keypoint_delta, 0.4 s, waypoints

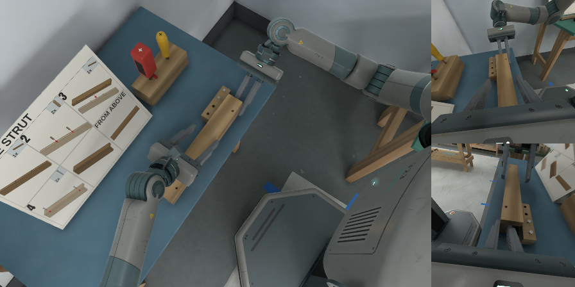R 65 982 428, -45 61 -66, -82 0 57, 18. L -39 913 313, 47 58 67, 82 1 -58, 70. Base. Camera 1002, 0 95 31, 100 0 0

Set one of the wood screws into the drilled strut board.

R508500495485499509514499489 L519489602494501489549501474 B500500500
